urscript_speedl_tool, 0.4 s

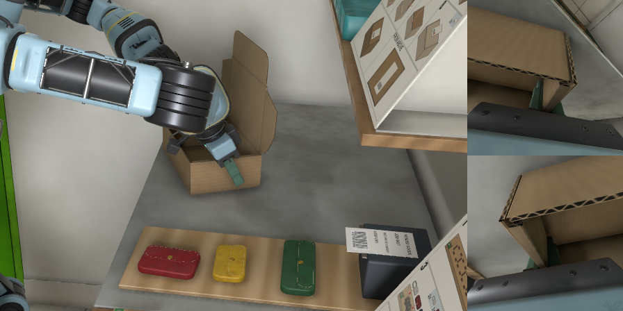R 34 666 1279, 44 89 14, -34 2 94, 9. L -54 666 1492, 44 89 15, -34 1 94, 9. Base. Camera 694, 2 43 90, 100 -4 0

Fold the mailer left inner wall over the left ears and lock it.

speedl(in_tool([-0.003, -0.001, -0.004, -0.02, 0.01, 0.02]), a=5) # right
rq_move(255) # right
speedl(in_tool([-0.003, 0.000, -0.004, 0.00, 0.01, 0.01]), a=5) # left
rq_move(245) # left
set_base([0.000, 0.000, 0.000])
